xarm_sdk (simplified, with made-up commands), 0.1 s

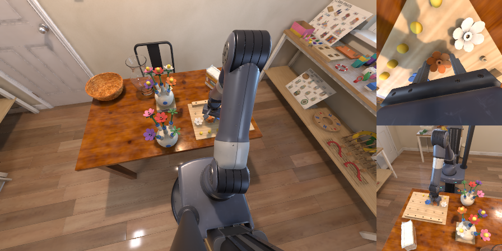R 447 -61 33, 0 0 -100, 44 90 0, 53. Base. Head -8 60. Camera 8 144 745, 50 -7 -86, -13 -99 0
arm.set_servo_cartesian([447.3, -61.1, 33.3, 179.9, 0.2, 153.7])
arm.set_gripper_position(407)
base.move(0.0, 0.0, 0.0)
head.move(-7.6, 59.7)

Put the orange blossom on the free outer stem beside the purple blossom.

arm.set_servo_cartesian([446.8, -61.7, 38.3, 179.9, 0.3, 153.7])
arm.set_gripper_position(351)
